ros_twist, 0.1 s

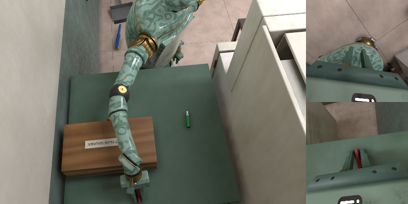R 567 -783 876, 40 -33 -85, -65 -76 -1, 21. L 38 256 319, -1 0 -100, 99 -16 -1, 24. Base. Camera 780 -917 2086, -32 38 -87, 79 62 -2

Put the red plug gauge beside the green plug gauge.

right_twist: {linear: {x: 0.000, y: 0.000, z: 0.000}, angular: {x: 0.00, y: 0.00, z: 0.00}}
right_gripper: {position: 0.000}
left_twist: {linear: {x: 0.000, y: 0.000, z: 0.000}, angular: {x: 0.00, y: 0.00, z: 0.00}}
left_gripper: {position: 0.024}
cmd_vel: {linear: {x: 0.000, y: 0.000}, angular: {z: 0.00}}
